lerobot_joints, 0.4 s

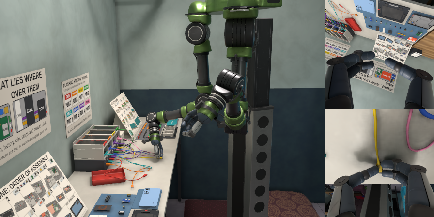R joints 37 -12 86 42 -95 79, 302 -284 9, -14 17 -97, -44 -89 -9, 3, tips 0 -10 129, 12 11 131, -12 11 131. L joints 55 4 131 27 -95 -136, 426 450 396, 56 -47 -68, 41 87 -26, 20, tips 0 19 129, 12 -18 130, -12 -18 131. Torso joints 779. Base. Camera 812 1474 735, -29 -93 -23, -95 30 -3
{"right_j1.pos": 36.7, "right_j2.pos": -12.2, "right_j3.pos": 86.4, "right_j4.pos": 42.2, "right_j5.pos": -95.0, "right_j6.pos": 78.9, "right_grip.pos": 3, "right_thumb_x.pos": 0.0, "right_thumb_y.pos": -9.8, "right_thumb_z.pos": 129.1, "right_index_x.pos": 11.5, "right_index_y.pos": 10.7, "right_index_z.pos": 130.8, "right_middle_x.pos": -11.5, "right_middle_y.pos": 10.6, "right_middle_z.pos": 131.0, "left_j1.pos": 55.1, "left_j2.pos": 3.5, "left_j3.pos": 131.1, "left_j4.pos": 27.2, "left_j5.pos": -94.7, "left_j6.pos": -135.7, "left_grip.pos": 16, "left_thumb_x.pos": 0.0, "left_thumb_y.pos": 19.2, "left_thumb_z.pos": 129.4, "left_index_x.pos": 11.5, "left_index_y.pos": -17.9, "left_index_z.pos": 130.3, "left_middle_x.pos": -11.5, "left_middle_y.pos": -18.3, "left_middle_z.pos": 130.5, "t1.pos": 778.6, "forward.pos": 0.0, "left.pos": 0.0, "turn_left.pos": 0.0}

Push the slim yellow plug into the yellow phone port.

{"right_j1.pos": 32.2, "right_j2.pos": -14.7, "right_j3.pos": 97.9, "right_j4.pos": 35.9, "right_j5.pos": -101.9, "right_j6.pos": 70.1, "right_grip.pos": 0, "right_thumb_x.pos": 0.0, "right_thumb_y.pos": -1.3, "right_thumb_z.pos": 123.6, "right_index_x.pos": 11.5, "right_index_y.pos": 5.0, "right_index_z.pos": 127.8, "right_middle_x.pos": -11.5, "right_middle_y.pos": 3.6, "right_middle_z.pos": 127.0, "left_j1.pos": 55.1, "left_j2.pos": 3.5, "left_j3.pos": 131.2, "left_j4.pos": 27.2, "left_j5.pos": -94.8, "left_j6.pos": -135.7, "left_grip.pos": 16, "left_thumb_x.pos": 0.0, "left_thumb_y.pos": 19.6, "left_thumb_z.pos": 130.0, "left_index_x.pos": 11.5, "left_index_y.pos": -18.4, "left_index_z.pos": 130.2, "left_middle_x.pos": -11.5, "left_middle_y.pos": -18.3, "left_middle_z.pos": 130.4, "t1.pos": 778.7, "forward.pos": 0.2, "left.pos": -0.1, "turn_left.pos": 0.0}
